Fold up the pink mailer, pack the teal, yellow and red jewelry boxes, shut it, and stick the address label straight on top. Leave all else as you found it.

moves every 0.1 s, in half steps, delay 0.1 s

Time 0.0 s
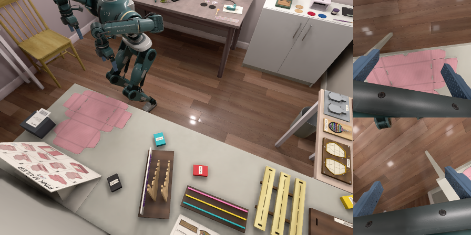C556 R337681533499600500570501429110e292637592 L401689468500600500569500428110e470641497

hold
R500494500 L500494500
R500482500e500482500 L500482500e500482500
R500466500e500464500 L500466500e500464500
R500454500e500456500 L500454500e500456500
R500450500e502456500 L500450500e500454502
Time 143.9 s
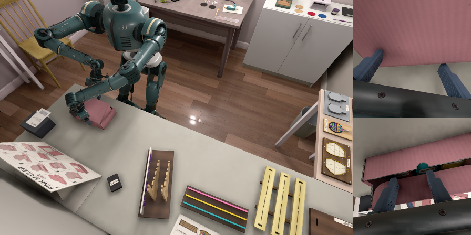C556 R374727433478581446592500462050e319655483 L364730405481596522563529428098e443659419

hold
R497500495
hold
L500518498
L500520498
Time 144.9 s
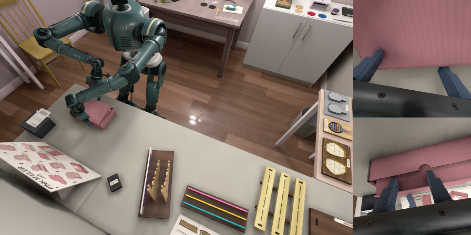C556 R374723438477581446592500461050e318652484 L364732405481596522562529428098e442660420

R441474509502492511490e464468540 L500530498
R436484496503486519500 L500530498
R445490492503482527500 L500524498
R451490491503480529500 L501494496
R451490491505478529500 L505460497493496495500
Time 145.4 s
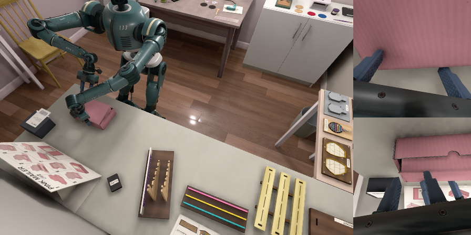C556 R359718438469576443595519475040e311644492 L364731405481595523562530428098e442660420

R450490493504478531500e495470513 L522426500491488492500e529438487
R452488493502480531500 L548418505490482490460e548422484
R452490493503480529500 L572436509490476488460
R452490493503480529500 L589456515490472486460
R452490493503480529500e483500523 L596462518491472484460
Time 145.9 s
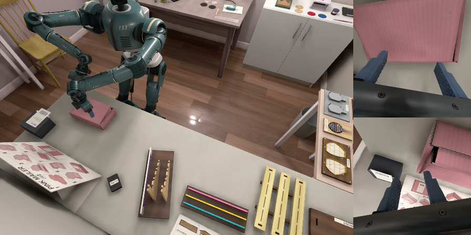C556 R345715436461568438588547495040e309638497 L379714407487598512577518438075e458643416

R452490493502480531500e472518531 L596464518491472484461
R450492495504480531500e466528538 L592466519490472486500
R450490493505478529500e467530545 L588468518490474486500
R452490493503478529500e472528544 L575474514494480489500
R452490493503480529500e474528544 L557480511496484491500
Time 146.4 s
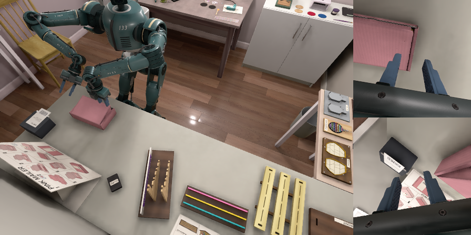C556 R332712434456557431571570513040e301644507 L403705412498600501591503458036e477630418

R450492493503480529500e475530548 L531490506
R450492493502478531500e476528551
R450490493502478531500e481520549 L500500500500500498500
R452490493503480529500e483520550
R452490493503480529500e484524552
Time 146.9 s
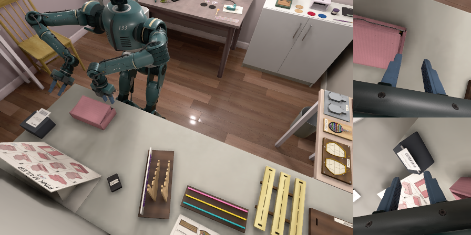C556 R319710431456546423544586526040e295651521 L407703413500600500592500461036e479629419

R450490493503478529500e489516549
R452490493503478529500e492502541
R456490494503482527500e493502537
R474494497503490517500e496504524
R492498500501496506500
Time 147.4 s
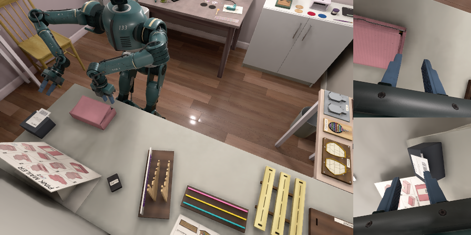C556 R307707430459538417517593534040e293653532 L407703413500600500592500461036e479629419

R500500500
hold
hold
hold
R522502510500510488510
R543506518500520476500
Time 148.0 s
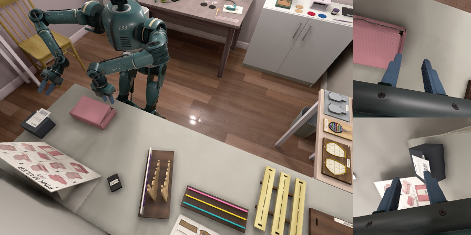C556 R309708430458539418521592533043e293653531 L407703413500600500592500461036e479629419

R551506522499524471500
R551508524500524469500
R551508524500524469500
R551506522501524472500
R551506522501522472500
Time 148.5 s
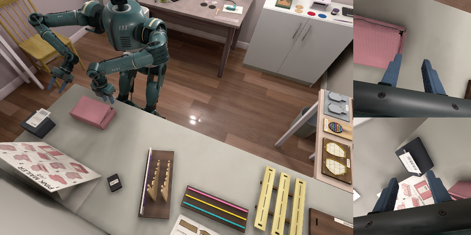C556 R323709437453552429552581525050e294655522 L407703413500600500592500461036e479629419

R551506522501522472500e509504463
R549506523501524472500e511504463
R551508522499524471500e511510465 L496502497500500500514
R549508521499522471500e512512470 L474510489
R549506519501522472500 L447516478
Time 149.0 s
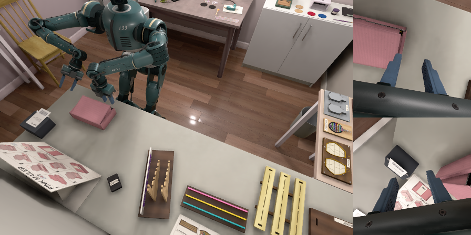C556 R337711443455565439577563511050e297658513 L405704411500600500592500461046e477630419

R550510513501524472500 L428522472502500498500
R553514508501524472500 L420524469
R553516502499522471500 L419526467502500500500e412524504
R551516497499522471500 L417526466
R552516491501524472500 L415526466502502500500
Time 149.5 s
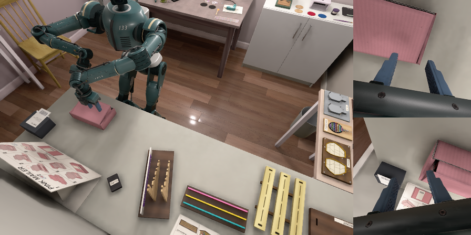C556 R351715446462577449592540492050e303664503 L383711403501600502592500461050e453637418

R551518487501524472500 L416528468
R551518487499522471500 L424540474
R551518489499522471500e519522477 L432550483500500500500
R551520489499522471500 L450560495
R550520485499522471500 L467564502500500500500
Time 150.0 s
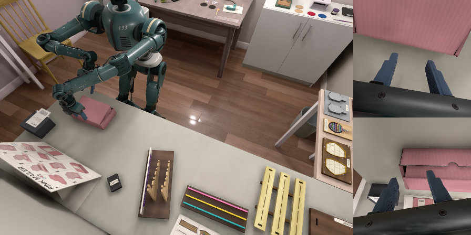C556 R366720442474586457595514471050e310671495 L364723397502600505592500461050e430653426

R548524483500520476500 L479556504
R544528480500514480500 L484542507
R529532475500508488500 L493522507500500500500
R511532474 L500506508
R500520478 L504500509
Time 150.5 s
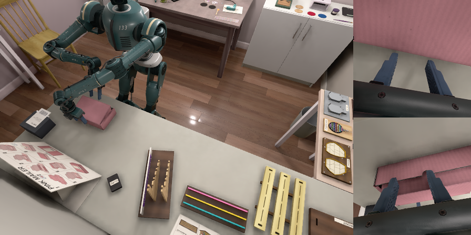C556 R375727436483590460592500460050e316679491 L361733399503600505592500461050e425660429

R493508482 L505500507
R493502484
R493498484
hold
R497498495
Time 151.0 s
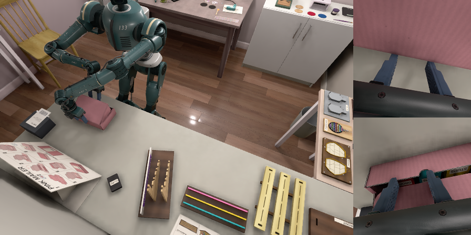C556 R374729433483590460592500461050e316679490 L362733400502600504592500461050e426659428

hold
R498500498
hold
hold
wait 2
L502494502
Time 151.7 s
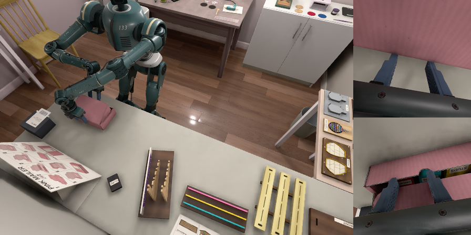C556 R374729433483590460592500461050e316679490 L362733400502600504592500461050e426659428

L501468494
R500500500e500500500 L503438482e502464498
R503496507509500496500e498492498 L511420472e507454495
R507492516520500492500 L525416466e522456490
R507490518524500490500 L549436464e548456474
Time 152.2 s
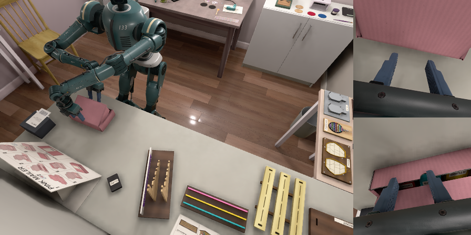C556 R374728434486593466592500461050e316678490 L364717394502600505592500461050e429650427

R508490520525500488500 L574458463
R509486518522500490500 L590476464
R507484516518500493500 L594484467
R507484516511500496500 L594488467e588480474
R507484516 L594490467500500500460e583480481
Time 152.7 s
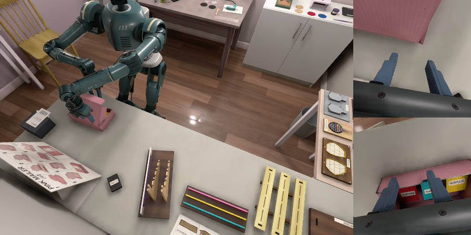C556 R377724439493598484592500461050e317676489 L388709385502600504592500461050e452642417

R505484515 L596490467498500502460e588482486
R507484516 L595490473496500501460e591482493
R508486520496500501500 L590494496489500504464
R507486526493500503500 L585500524482500507500
R495486540493500503500 L569506554480500508500
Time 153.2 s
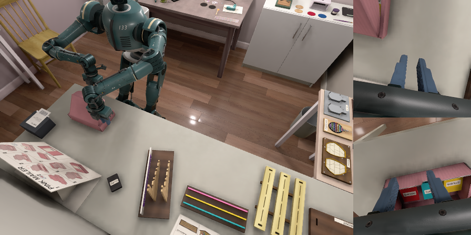C556 R378720444492598482592500461050e316675489 L413707382498600495592500461009e481636417

R476486551495500503460 L551512575480500508500
R445494547491500504460 L539516585480500507500e575488524
R422502534484500507460 L535522586480500507500e557490523
R417510519482500509462 L523528582482502507500
R424516504484500507500 L512534576484502507500
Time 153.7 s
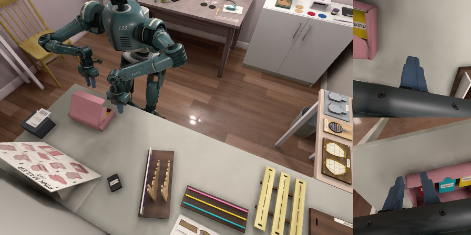C556 R363719455488595470592500461020e303674506 L424712404490597476592500460000e501634423

R436518492487500506500e471494560 L505534562487500506500e507522495
R452516487489500506500 L499528547489500504500e498530491
R473510491 L499516526e497520493
R491504496
L500500500500500500500
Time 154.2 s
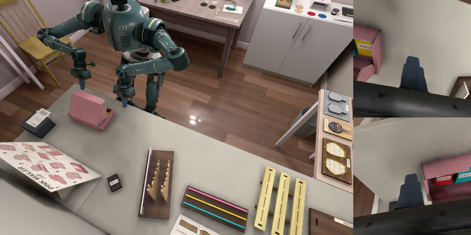C556 R352722452484591463592500461000e298673516 L424717415487594469592500460000e501639422

hold
hold
R494508489487494504500 L478506508485500505500
R488516477474488507500 L456512516469500513500
R482518474470484509500 L447514523465500516500
R483516472470482509500 L447514523465500516500
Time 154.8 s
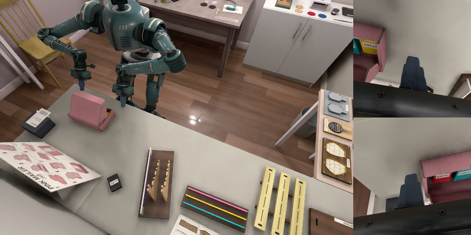C556 R351724450484587453594499465000e298675519 L420719417483589458592499460000e495640419

R485516473470484509500 L447514521465500516500
R485516473470484509500 L446512516465500516500e399538485
R485518473470484509500 L446510508465500516500e401542494
R487518471472484509500 L443512502465500516500e407542499
R487522463480488507500 L437522488475500512500
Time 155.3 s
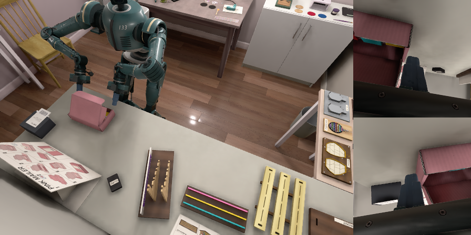C556 R346729441487567427598499482000e296680530 L404723421471565430592500461000e464652414

R486524453 L434532473487500506500
R494522456 L449540456493502503500
R502514468e507506473 L468544445498502502500
R505506485e503500482 L481538452
R503500494498500500500 L486530467e514528499
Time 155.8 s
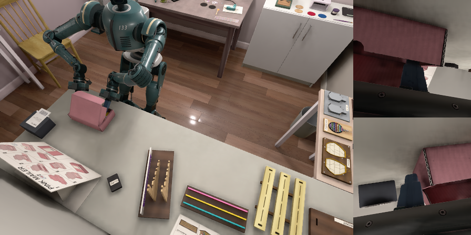C556 R345734432489562422599500486000e298683526 L391732413468556423592500461000e457659415

R500500500 L493516482e512526500
Le508510500
hold
hold
L500502500
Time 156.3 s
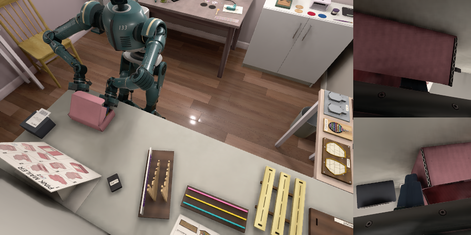C556 R345734431489561422599500486000e298683525 L389736408467556424592500461000e459663415

L500504500
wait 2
L495504503
L493504505
L491504504
L491504504
L489504504
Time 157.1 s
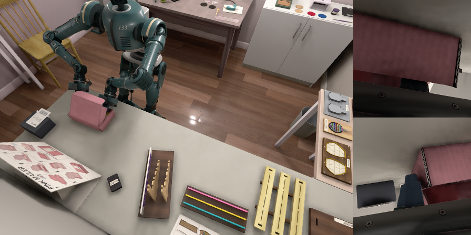C556 R345734431489561422599500486000e298683525 L387736409467555423592500461000e457664415

L489504504
hold
hold
hold
L500504502
L498506502
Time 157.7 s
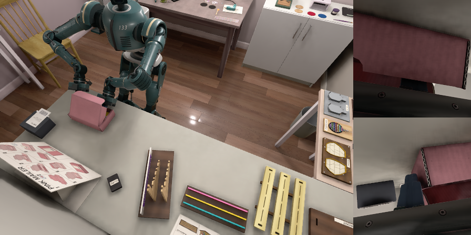C556 R345734431489561422599500486000e298683525 L385736409467555423592500461000e456665416

L495506503
L493506505
L491506504
L491506504
hold
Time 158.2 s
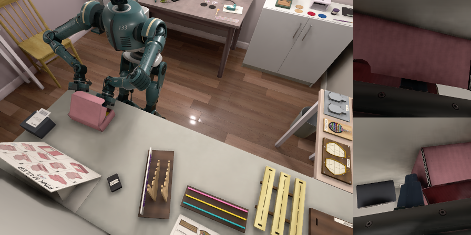C556 R345734431489561422599500486000e298683525 L383736410467555423592500461000e454666416

hold
hold
R497492518 L502498502
R498484534502500500500 L503490507e496486499
R506478542511506496500 L508476520
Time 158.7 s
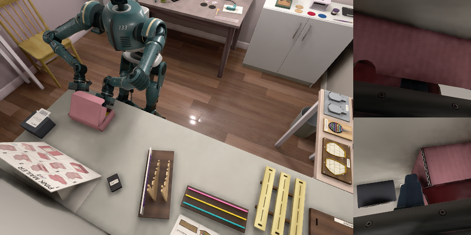C556 R345733434489561422599500486000e297682528 L383736411468556424592500461000e453665416

R515476541521514494500 L517468538
R519476540528516493500 L529458554
R522474537530516491500 L538452558502500498500e504482499
R527472531530518491500 L548462537513498494500e530470491
R530472526530518491500 L557478513525498488500e559464487
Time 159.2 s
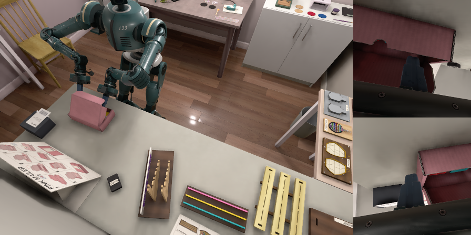C556 R349726445485578439596498473000e298677522 L390725423468558425592500461000e457659415

R532474524530518491500e513482443 L557488498529500487500e576464488
R528474524528516493500 L549490499527500489500
R515484515517510495500 L529494499518500493500
R505496505 L508498500
R500500500500500500500 L500500500
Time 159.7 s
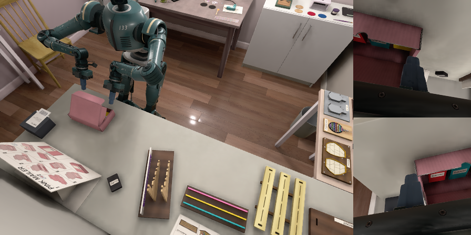C556 R355720450483590460592500461000e300674512 L402722423474575439592500461000e471653414

hold
L500500500500498502540
L503504496498492510540
L503506493496484520540
L506508491496482524534
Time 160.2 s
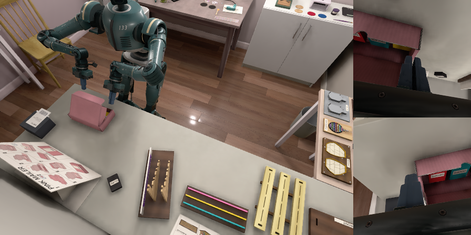C556 R355720450483590459592500461000e300674512 L402722423473573437594505465012e472656414

L508508491496482524500
L505508493498482524500
L505506493497480526500e508526501
L506506491495480526500e504522501
L504510489496482522500
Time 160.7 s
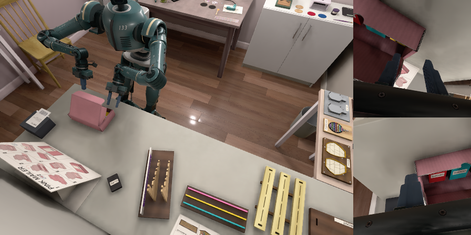C556 R356720450483590459592500461000e300674512 L404724421469564429595526482041e475663414

L491526470497490514500
L481542452
L477548447
L479544451e494508501
L485536463
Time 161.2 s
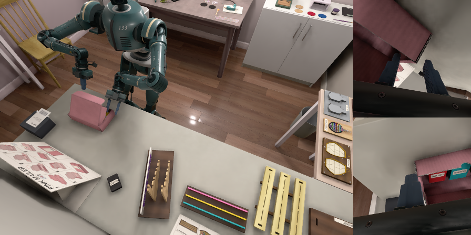C556 R355720450483590459592500461000e300674512 L400734410469560426593534488041e475668415

L488526475
L494514489
hold
L502504500
L502504500502500498500
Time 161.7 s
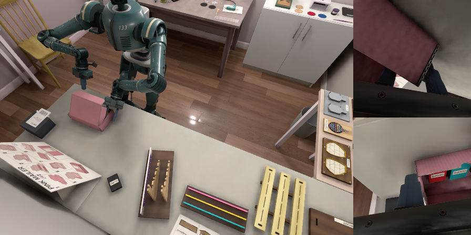C556 R355720450483590459592500461000e300674512 L398738405468559426593534488041e474670415

hold
hold
L497504504
L493504507
L491504506
L491504506
